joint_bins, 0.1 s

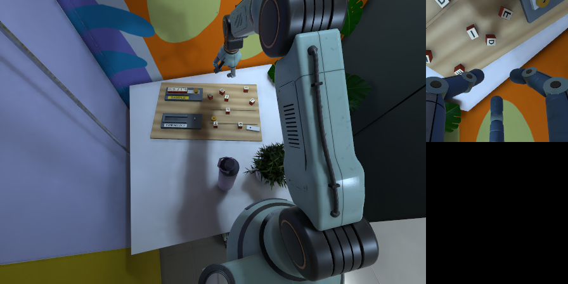R joints 0 46 78 -2 33 -12, 676 -3 944, 31 -1 -95, 92 23 30, 39, tips 0 -27 147, 24 13 146, -24 13 146. Torso joints 313. Base. Head -12 63. Camera 31 197 1545, 44 -9 -89, -21 -98 0

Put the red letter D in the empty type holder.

128 137 117 129 137 151 70 128 128 128 128 128 128 128 128 128 128 128 128 128 128 128
